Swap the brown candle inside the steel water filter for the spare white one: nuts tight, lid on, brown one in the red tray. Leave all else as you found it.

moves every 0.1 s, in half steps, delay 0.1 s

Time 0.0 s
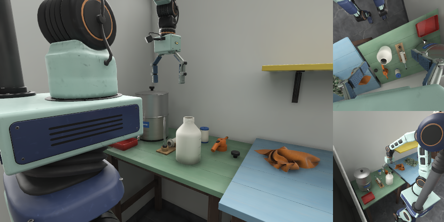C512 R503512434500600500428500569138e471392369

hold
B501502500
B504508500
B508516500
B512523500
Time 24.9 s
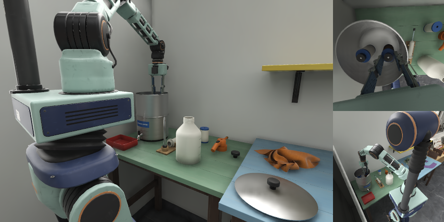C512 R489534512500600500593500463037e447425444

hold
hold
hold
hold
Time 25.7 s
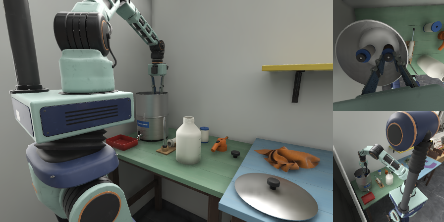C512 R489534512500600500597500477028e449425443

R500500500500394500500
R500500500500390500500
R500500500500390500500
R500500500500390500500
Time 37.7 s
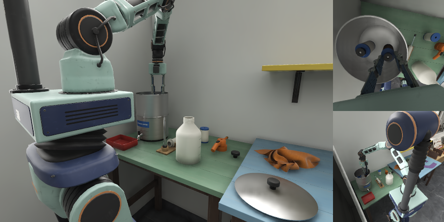C512 R488533512500600500599500483038e497430431

R500500500500546500500
R500500500500592500500
R498498501500608500500e476486505
R498500501500610500500
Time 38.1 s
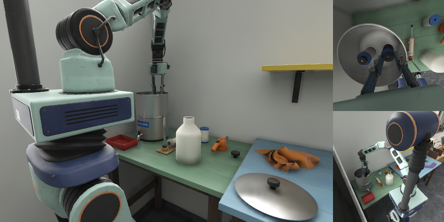C512 R488533512500600500575500434038e493428431

R501500502500608500500
R500498500500608500500
R500500500500610500500
R500500500500608500500
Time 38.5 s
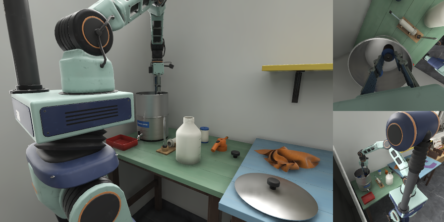C512 R488533512500600500501500400038e487425433

R500500500498608501500
R500500500500610500500
R500500500500610500500
R500500500500610500500
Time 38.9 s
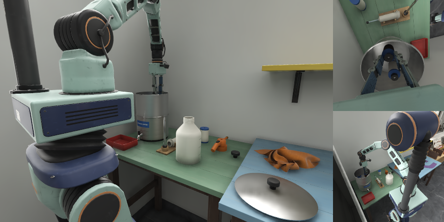C512 R488533512500600500426500432038e480422434

R500500500500608500500
R500500500500610500500
R500500500500608500500
R500500500500608500500
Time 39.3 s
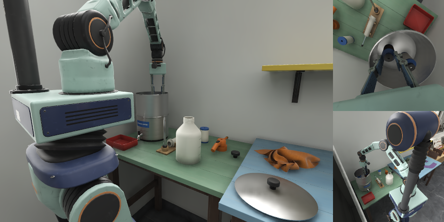C512 R488533512500600500400500509038e474421436

R500500500500608500500
R500500500500610500500
R500500500501610502500
R500500500500608500500
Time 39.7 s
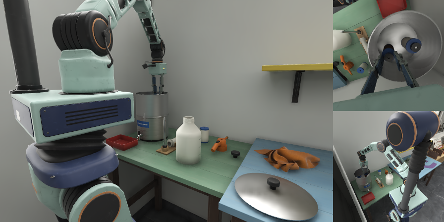C512 R489533512500600500440500580038e467421438

R500500500500608500500
R498500501500608500500
R500500500500610500500
R500502500500608500500
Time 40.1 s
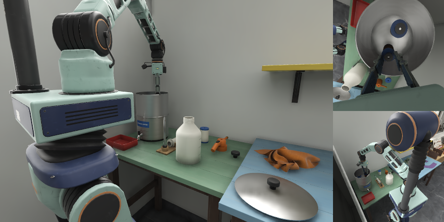C512 R489533512500600500518500598038e461421439

R499502498498610501500
R500500500498608501500
R500500500500608500500
R500500500500610500500
